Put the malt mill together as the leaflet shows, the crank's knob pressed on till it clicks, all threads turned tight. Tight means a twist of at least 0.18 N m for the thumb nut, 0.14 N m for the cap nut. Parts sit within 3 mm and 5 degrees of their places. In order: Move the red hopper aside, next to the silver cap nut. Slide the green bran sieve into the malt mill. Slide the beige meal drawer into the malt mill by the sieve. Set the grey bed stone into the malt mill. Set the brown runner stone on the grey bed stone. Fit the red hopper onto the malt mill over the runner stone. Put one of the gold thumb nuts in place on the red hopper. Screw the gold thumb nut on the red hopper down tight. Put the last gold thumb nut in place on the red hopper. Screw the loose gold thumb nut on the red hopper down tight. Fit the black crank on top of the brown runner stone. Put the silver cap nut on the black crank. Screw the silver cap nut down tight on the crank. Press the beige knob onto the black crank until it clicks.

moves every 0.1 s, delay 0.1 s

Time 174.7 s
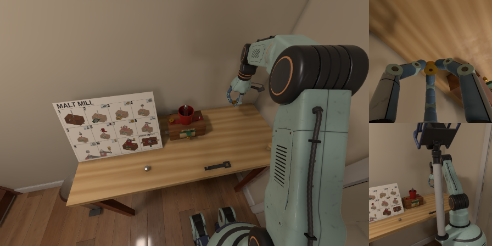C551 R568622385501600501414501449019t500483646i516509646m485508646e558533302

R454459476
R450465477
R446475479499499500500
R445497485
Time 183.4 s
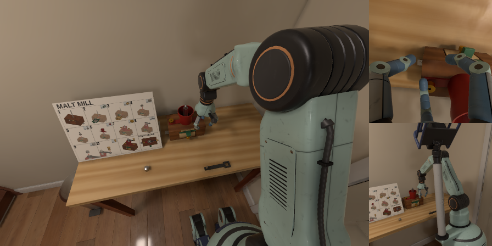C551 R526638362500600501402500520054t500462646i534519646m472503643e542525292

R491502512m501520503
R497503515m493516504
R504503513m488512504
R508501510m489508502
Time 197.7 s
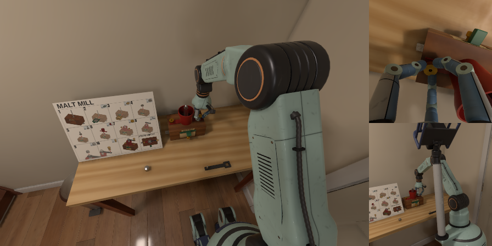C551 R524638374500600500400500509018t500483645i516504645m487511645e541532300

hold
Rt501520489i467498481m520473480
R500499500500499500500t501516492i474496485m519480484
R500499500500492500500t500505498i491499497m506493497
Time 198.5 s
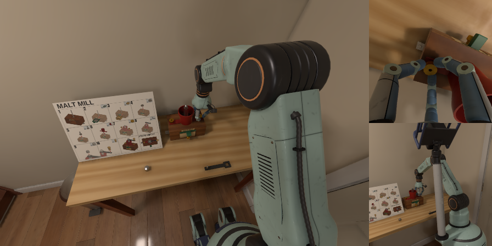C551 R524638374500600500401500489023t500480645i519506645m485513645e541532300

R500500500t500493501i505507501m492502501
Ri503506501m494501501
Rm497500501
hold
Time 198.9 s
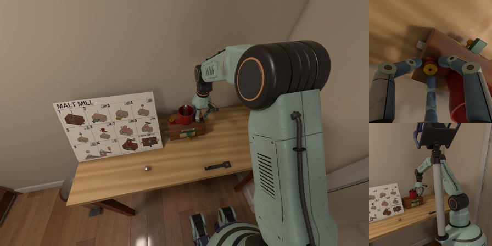C551 R524638374500600500401500485039t500473646i524513646m477514646e541532300

Rt500499500
Ri501501500m499500500
hold
hold
R500501500
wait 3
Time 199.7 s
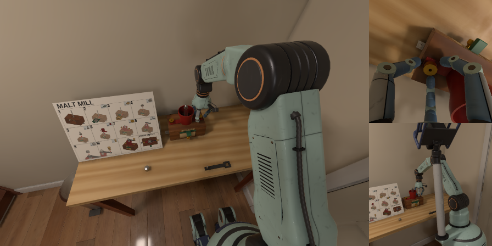C551 R524638374500600500401500485041t500472646i525514646m475514647e541532300

R500500500500489500500
R500499501500478500500
R500499501500475500500t500504499i495497498m505497498
R500500500500476500500t500504500i496498500m504497500
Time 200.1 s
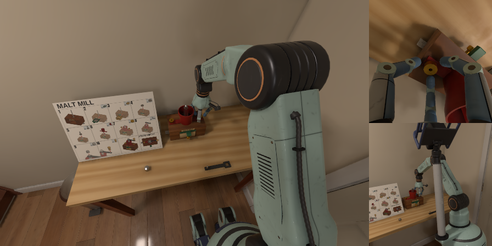C551 R524638374500600500408500460039t500472646i524513646m476514646e541532300

R500500500500485500500t500511501i491495501m509494501
R500500500t500510501i492496501m508495501
Rt500504499i494497498m506496498
R500500500500500500500t500513494i483491491m517490491
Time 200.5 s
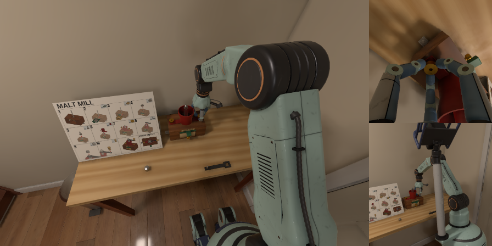C551 R524638374500600500414500448022t500482647i517510647m483509647e541532300

Rt500519489i476486485m524486484
R500500500500501500500m524487484
R500500500500508500500i477486485m524488485
R500500499500515500500
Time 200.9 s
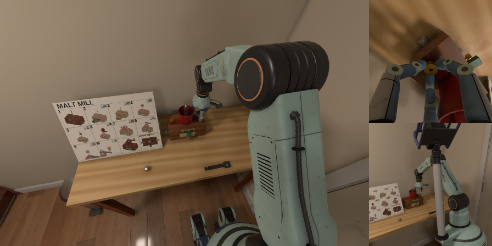C551 R524638374500600500413500450018t500483646i516509646m485508646e541532300

R500500499500518500500t500518491
R500500499500519500500i475488484
R500500499500521500500
R500500498500521500500i473491485m519484486
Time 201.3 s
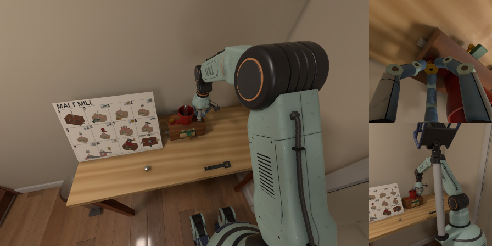C551 R524638375500600501402500479018t500483646i519505646m489511645e541532300

R500500498500514500500i472493485m517483487
hold
Rt500518491i473495486m516481487
Rt500517491i474497487m516480486
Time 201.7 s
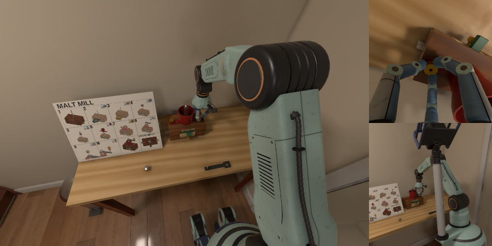C551 R524638374500600501400500491018t500483646i517504645m488511646e541532300

R500500500500501500500
R500500500500506500500i475498488m515480487
R500500500500511500500
R500500500500513500500i475499488m515479487
R500500500500512500500t501516492i474500488m514478487
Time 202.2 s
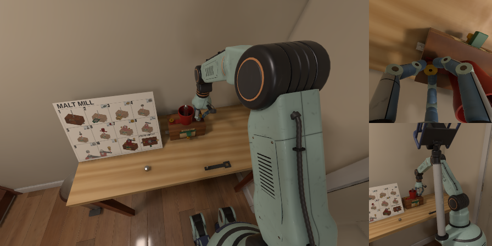C551 R524638374500600501400500502018t500483646i517504645m488512646e541532300

R500500501500508500500t501516492i474501488m514476487
Rt501516492i474503488m513475486
hold
Rt501516492i474504488m512474486
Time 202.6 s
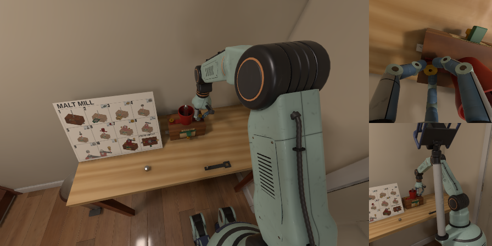C551 R524638374500600501401500510018t500483646i517503645m488512646e541532300

R500500501500499500500t501512494i480501491m512481489
R500500501500492500500t500504498i493500498m504494497
R500500501500485500500t500499500i501501500m499501500
R500500501500484500500t500497500i503502500m498502500
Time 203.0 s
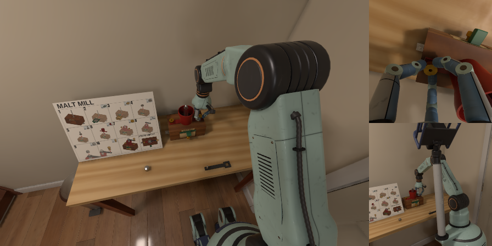C551 R524638374500600501400500498020t500482646i518503646m487513646e541532300

R500500501500486500500t500495500i504502500m496502500
R500500500500492500500t500490500i507508500m490503500
Ri506509501m491502501
Rt500496501i503507501m494500501
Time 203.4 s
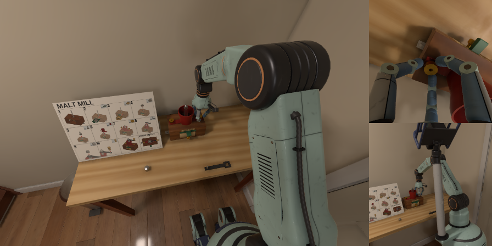C551 R524638374500600501401500485037t500473646i524510646m479515646e541532300

Rm497499500
hold
hold
R500489500t500494500i504503500m495503500
R500477498500503500500t500493500i506504500m494503500
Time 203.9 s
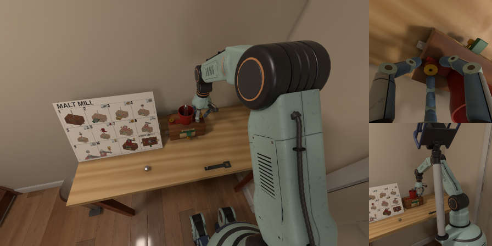C551 R524638374500600501401500485040t500472647i525514646m476514646e541531299

R504472492500517500500
R508474486500531500500
R509481483500539500500
R510491481499542500500
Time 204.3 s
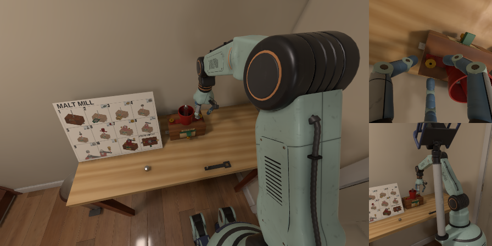C551 R526627371500600501400500510053t500465647i530517647m470517646e543526294

R510497481499543500500
R510500481499543500500
R510502481500543500500
R510503481500543500500
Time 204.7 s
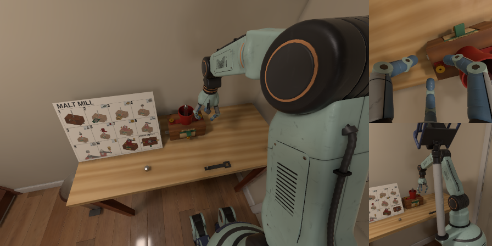C551 R531625362500600501433500574054t500465647i531517647m470517646e546520285

R510504482500543500500
R510505481499544500500
R510505481500543500500
R510506481500542500500
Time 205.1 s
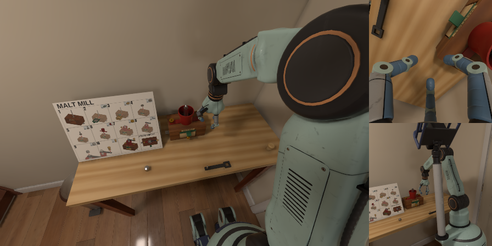C551 R535627353501600500492500600054t500465647i531517647m470517646e547517280

R510506481500543501500
R510507482500543500500
R510508482500542500500
R510508481500542500500
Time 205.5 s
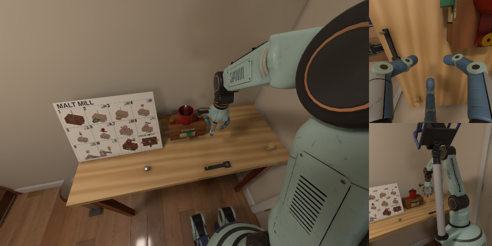C551 R539630345500600501555499584054t500465647i531517647m470517646e549514275

R510508481499543500500
R510509481499543500500
R510509482500543500500
R510509481500543500500
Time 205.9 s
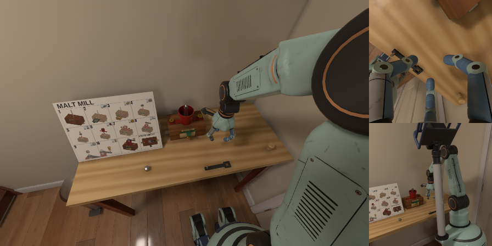C551 R544634336500600500594500533054t500465647i531517647m470517646e550513272

R510510481500543500500
R510511481500543500500
R510510481500543500500
R510511481500543500500
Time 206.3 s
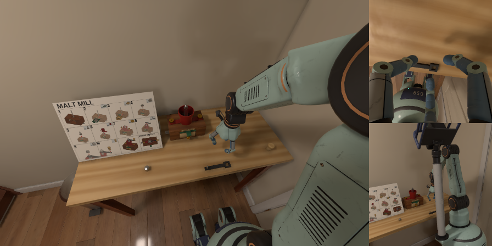C551 R548638329500600500597500476054t500465647i531517647m470517646e551512269

R510512481500542499500
R510512482499542499500
R509512482500542500500
R509512483500538500500
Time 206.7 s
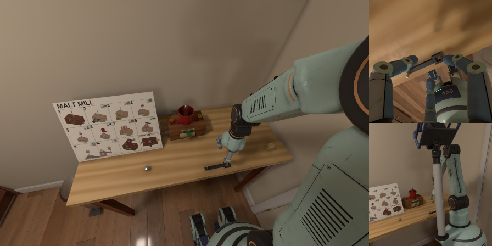C551 R553644320500600500556500417054t500465647i531517647m470517646e552511268

R507514487500529500500
R504514492500519500500
R502509496500509500500
hold
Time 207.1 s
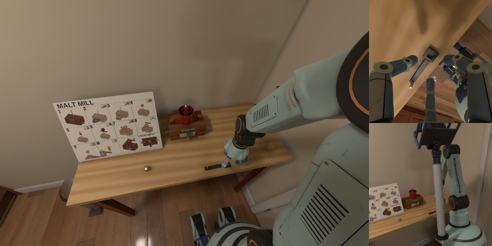C551 R555649315500600500522500402054t500465647i531517647m470517646e552512270

R500500500
hold
R500502500
R499513500
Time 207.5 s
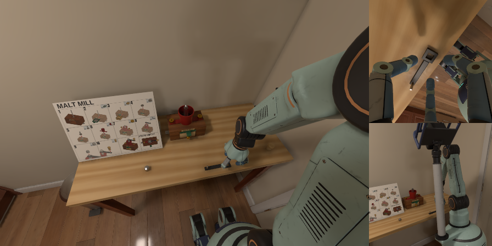C551 R555650315500600500520501402054t500465647i531517647m470517646e552512270

R497523500
R498524500
R499520500500501500500t500504500i496498500m504498500
R500514500t500505499i495498499m504498499
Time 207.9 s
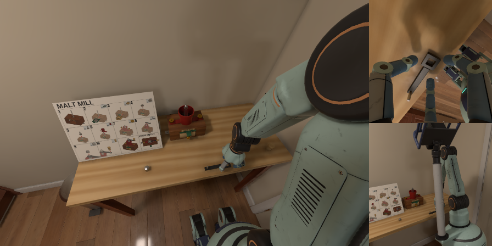C551 R555660315500600500519500402052t500466647i530517647m471517646e552517280

R500509500t500503500i496498500m503498500
Rt500505499i494497499m506497499
Rt500510497i488493496m512493496
Rt500515495i482490493m517490493
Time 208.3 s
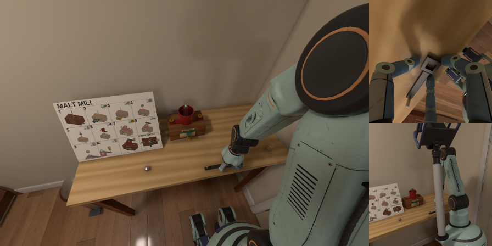C551 R555661315500600501519501402037t500473645i524514645m478513645e552518282

Rt500513496i485491494m514492494
hold
hold
Rm513494495
hold
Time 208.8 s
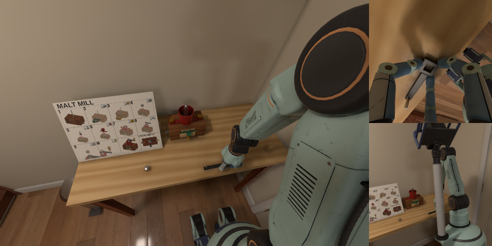C551 R555661315500600501519501402032t500476645i521512644m480511644e552518282

R499497499499499500500
R498487500499497499500
R494473506499488499500
R487461514499475500500
R481458521500466500500
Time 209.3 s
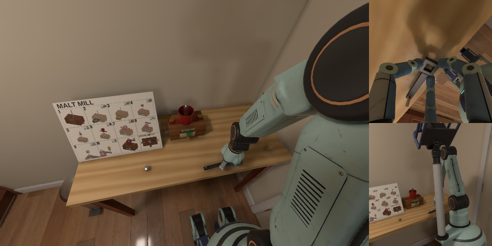C551 R553653317501600500532500405031t500476645i521512644m480512645e551513273

R478460525500460500500
R477464526499459500500
R477466525499459500500
R477468525499459500500
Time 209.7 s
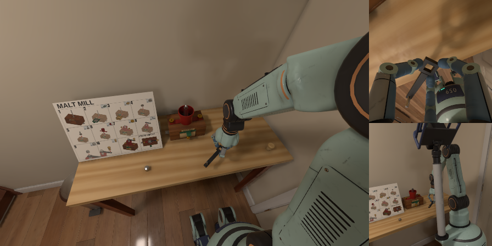C551 R543636328501600500580499440031t500476645i521512644m480512645e550511267

R478470525500459500500
R478472525500459500500
R477473525499458500500
R477474526499458500500i487494495m513493494
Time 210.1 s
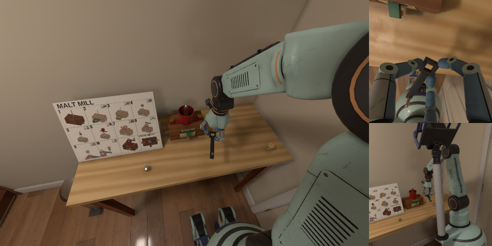C551 R533623339502600501600498499031t500476645i521512644m480512645e548511268

R478476526499459500500
R477477525499459500500
R477478525499459500500
R478480525500459500500
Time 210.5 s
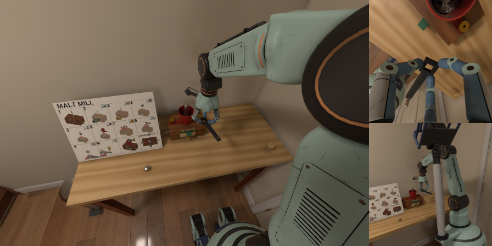C551 R523612350502600500581498558031t500476645i521513645m480512645e545514274

R478481525500458500500
R477484525499458500500
R477487525499459500500
R478493525499459500500
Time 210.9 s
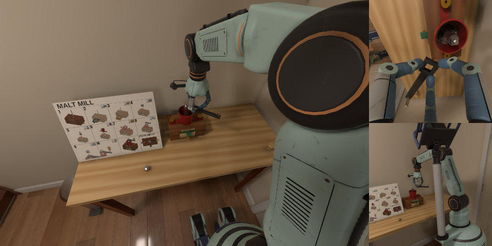C551 R513604361502600501531499595031t500476645i521513645m480512645e540519283

R479501524499461499500
R483509519500470499500
R490515511500482500500
R497513504500492501500
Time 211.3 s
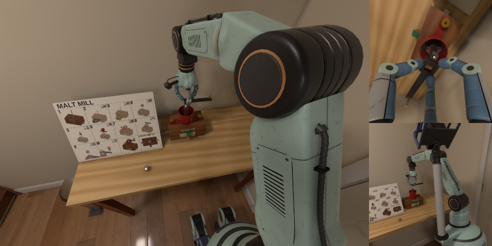C551 R505606370503600501480500598031t500476645i521513645m480512645e536526291

R500507501
R500501500
hold
hold
R499505497508503494500
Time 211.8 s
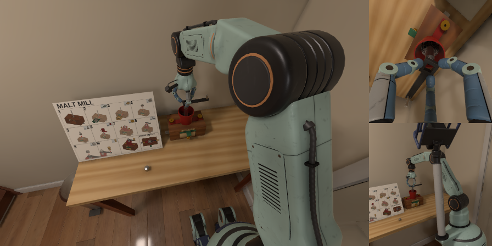C551 R504608371502600501476500597031t500476645i521513645m480512645e535526292

R498510496515505489500
R497510495516502489500
R498508497512500492500
R499506499507500496500
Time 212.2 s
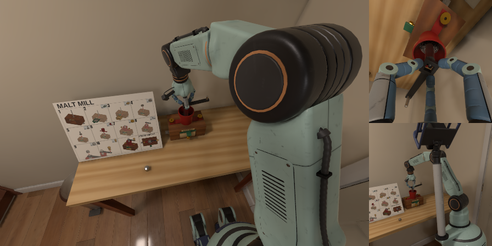C551 R504612370516597519479485596031t500476645i521513645m480512645e534522286

R500504500
R500502501m514494493
R501501502
R502500503
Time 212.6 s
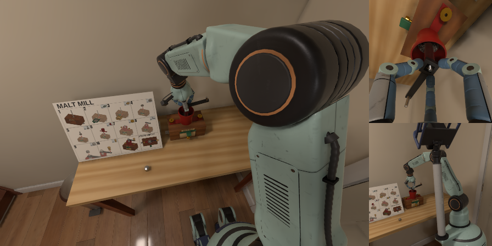C551 R504613370518596523478481596031t500476645i521513645m480512645e533522285

R503500504499500500500
R503501504494500503500
R503501504489501507500
R503501505487501509500
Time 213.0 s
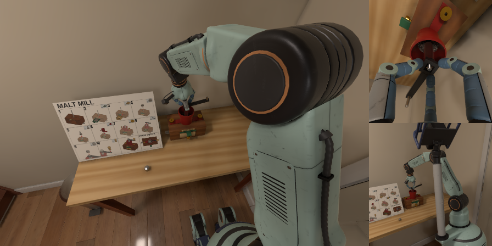C551 R505614371514598517479487597031t500476645i521513645m480512644e534524289

R503502504488500508500
R502502502493500505500
R500502500497500502500
R500502500
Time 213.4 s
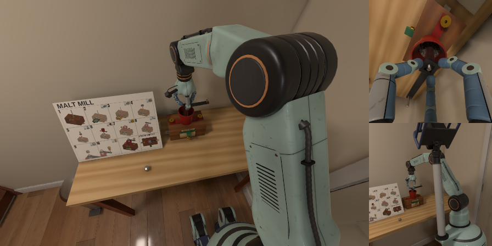C551 R505615371505600503481498598031t500476645i521512645m481512644e535527293

hold
hold
hold
R500501500
R500503499
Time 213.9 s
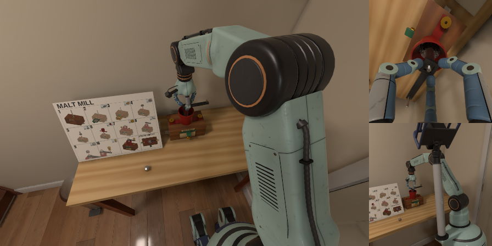C551 R505615371505600502481499598031t500476645i521512645m481512644e535528293

R499503499
R499502500i486494494m513494494
R500501500
hold
